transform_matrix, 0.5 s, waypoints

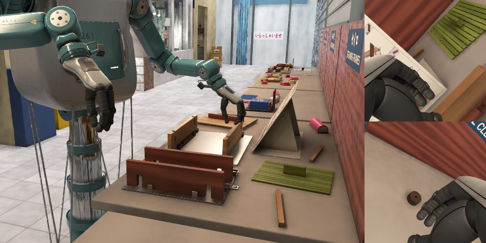R 489 -297 272, 0 0 -100, 99 -16 0, 25, tips 15 27 124, 21 67 125, 4 67 125. L 376 427 118, 0 2 -100, -97 -26 0, 22, tips 15 -28 125, 21 -65 126, 4 -65 125. Base. Camera 1076 -742 456, -61 75 -25, 77 63 0
right matrix: 0.165 0.986 0.001 0.489 0.986 -0.165 -0.002 -0.297 -0.002 0.001 -1.000 0.272; gripper: 0.025; thumb: 0.015 0.027 0.124; index: 0.021 0.067 0.125; middle: 0.004 0.067 0.125
left matrix: 0.262 -0.965 -0.002 0.376 -0.965 -0.262 0.019 0.427 -0.019 -0.003 -1.000 0.118; gripper: 0.022; thumb: 0.015 -0.028 0.125; index: 0.021 -0.065 0.126; middle: 0.004 -0.065 0.125
base: 0.000 0.000 0.000

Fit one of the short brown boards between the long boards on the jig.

left matrix: -0.302 -0.953 -0.002 0.387 -0.953 0.302 0.014 0.308 -0.013 0.006 -1.000 0.137; gripper: 0.030; thumb: 0.015 -0.024 0.125; index: 0.021 -0.069 0.126; middle: 0.004 -0.069 0.125
